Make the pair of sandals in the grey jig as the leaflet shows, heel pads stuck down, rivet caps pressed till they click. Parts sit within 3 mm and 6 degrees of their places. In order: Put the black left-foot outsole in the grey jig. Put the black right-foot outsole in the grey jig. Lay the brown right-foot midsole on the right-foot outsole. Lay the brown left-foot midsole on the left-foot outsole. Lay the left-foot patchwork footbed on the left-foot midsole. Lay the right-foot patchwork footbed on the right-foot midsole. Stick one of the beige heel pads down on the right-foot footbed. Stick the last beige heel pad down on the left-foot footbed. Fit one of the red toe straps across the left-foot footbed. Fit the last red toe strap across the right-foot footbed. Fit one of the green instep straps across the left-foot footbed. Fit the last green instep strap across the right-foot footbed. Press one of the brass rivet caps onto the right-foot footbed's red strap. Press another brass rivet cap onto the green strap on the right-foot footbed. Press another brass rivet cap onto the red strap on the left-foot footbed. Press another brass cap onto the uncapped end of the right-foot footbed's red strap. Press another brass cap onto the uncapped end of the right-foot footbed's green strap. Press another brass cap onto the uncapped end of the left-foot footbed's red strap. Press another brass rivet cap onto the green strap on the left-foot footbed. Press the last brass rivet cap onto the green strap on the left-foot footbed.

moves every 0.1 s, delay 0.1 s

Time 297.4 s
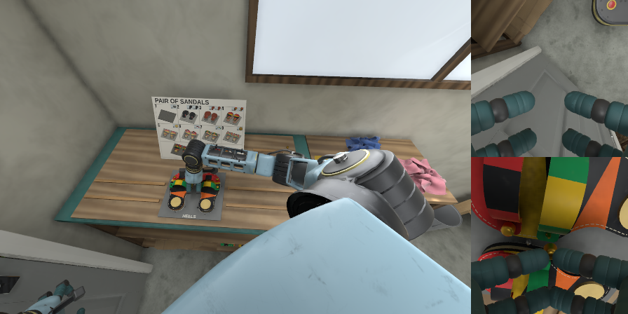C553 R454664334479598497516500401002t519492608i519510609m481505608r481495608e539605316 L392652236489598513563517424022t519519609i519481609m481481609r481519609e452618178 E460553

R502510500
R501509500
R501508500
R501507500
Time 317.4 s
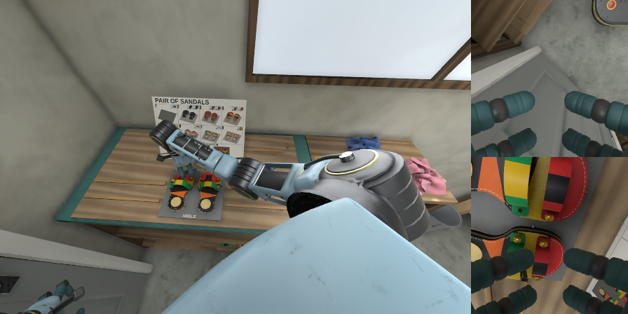C553 R454651346520598503486500599021t519481609i519518609m481519609r481481609e511601309 L392652236489598513563517424022t519519609i519481609m481481609r481519609e453618178 E460553

hold
hold
hold
hold
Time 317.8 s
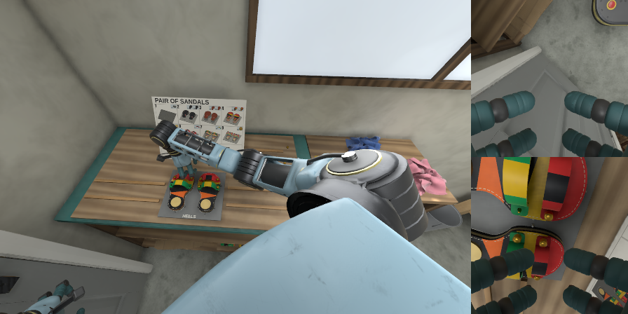C553 R454651346520598503487500599021t519481609i519518609m481519609r481481609e512600312 L392652236489598513563517424022t519519609i519481609m481481609r481519609e453618178 E460553

hold
R508498503500502500500
R516497507500505500500
R528496514500510500500
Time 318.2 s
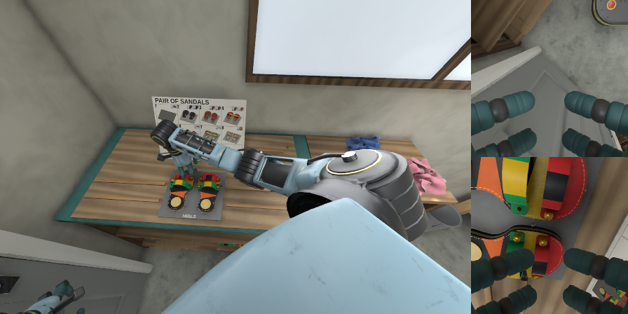C553 R455651347520598502488500599021t519481609i519518609m481519609r481481609e513600312 L393652236489598513563517424022t519519609i519481609m481481609r481519609e453618178 E460553

R539497520500515500500
R549498526500520499500
R555498529500523499500
R559498530500525499500
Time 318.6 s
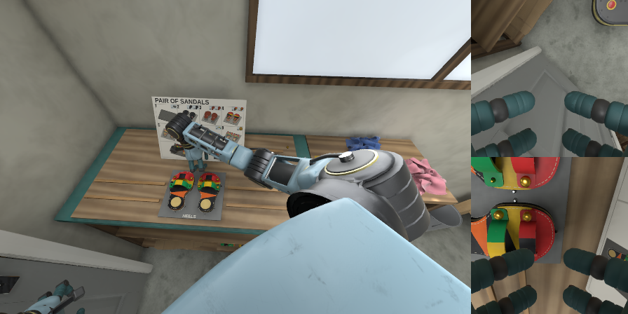C553 R469650354520598498508500600021t519481609i519518609m481519609r481481609e523603315 L392652236489598513563517424022t519519609i519481609m481481609r481519609e453618178 E460553

R561498529500525499500
R562498527500525499500
R563499524500525499500
R564499521500526499500e538502502
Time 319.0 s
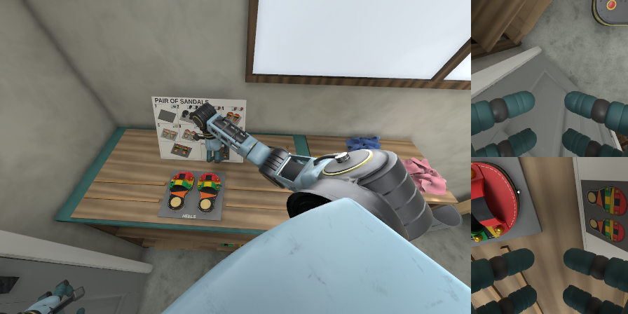C553 R486650362519598493532501595021t519481609i519518609m481519609r481481609e531604316 L392652236489598513563517424022t519519609i519481609m481481609r481519609e452618178 E460553

R564499518501526499500e538501501
R565499515501526499500
R565500512500525499500
R566501509500525499500
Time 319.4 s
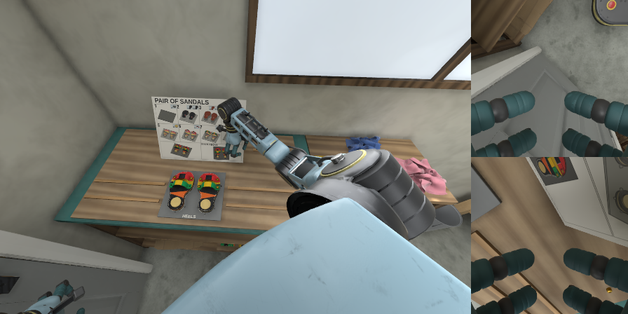C553 R508650369516598487560501580021t519481609i519518609m481519609r481481609e546605315 L392652236489598513563517424022t519519609i519481609m481481609r481519609e452618178 E460553

R566501506500525499500
R567502502500525499500
R567504499500525499500
R568506496500526499500
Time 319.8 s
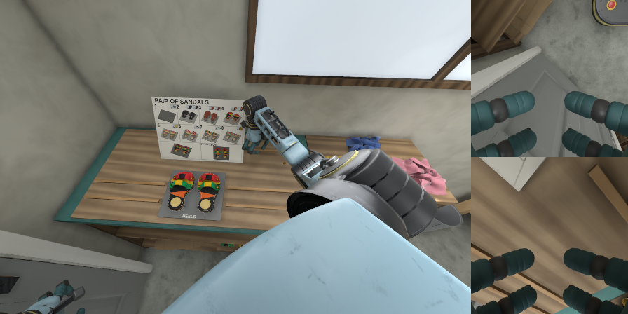C553 R529651370512598483580501560021t519481609i519518609m481519609r481481609e558606312 L392652236489598513563517424022t519519609i519481609m481481609r481519609e452618178 E460553

R568509494500526499500
R568513492500525499500
R566519491500524499500
R558526491500521499500
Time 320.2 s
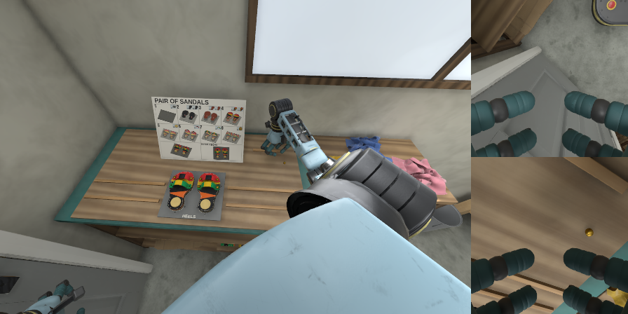C553 R550655368506598480593501536021t519481609i519518609m481519609r481481609e567606305 L392652236489598513563517424022t519519609i519481609m481481609r481519609e452618178 E460553

R547531492500517499500
R530531494501511499500
R516527496501506499500
R506517497
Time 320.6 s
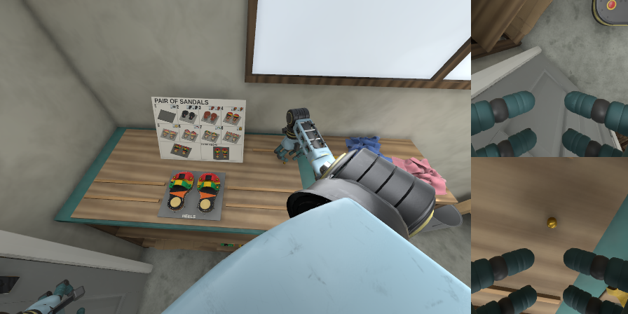C553 R562664367503598479598501521021t519481609i519518609m481519609r481481609e569607302 L392652236489598513563517424022t519519609i519481609m481481609r481519609e452618178 E460553

hold
hold
hold
hold
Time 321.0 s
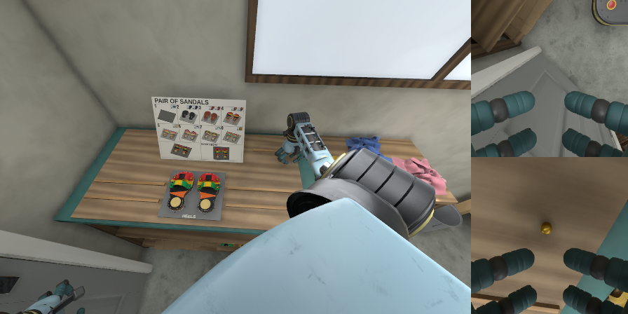C553 R563667367504598480598500521021t519481609i519518609m481519609r481481609e569607302 L392652236489598513563517424022t519519609i519481609m481481609r481519609e452618178 E460553

hold
hold
R499499498
hold
R499499498
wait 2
R499505499
R499511499
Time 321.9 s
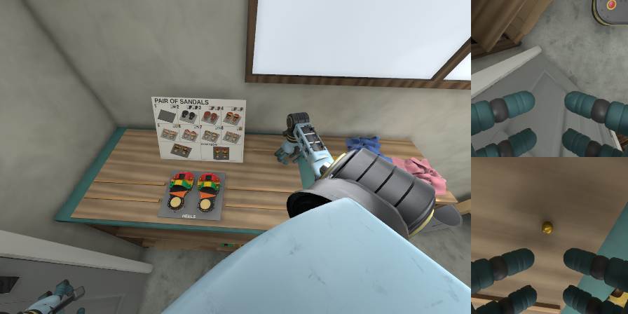C553 R562667366504598480598500521021t519481609i519518609m481519609r481481609e569607302 L392652236489598513563517424022t519519609i519481609m481481609r481519609e452618178 E460553

R498518498500501499500
R498522498
R499521498
R499517499
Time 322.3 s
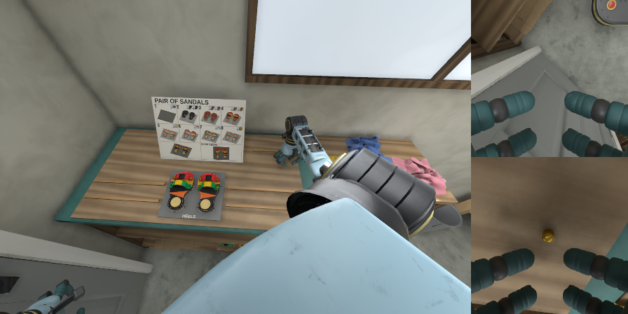C553 R562673366504598479598500520021t519481609i519518609m481519609r481481609e567608302 L392652236489598513563517424022t519519609i519481609m481481609r481519609e452618178 E460553

R500513498
R500509499
R500505498
R500502499
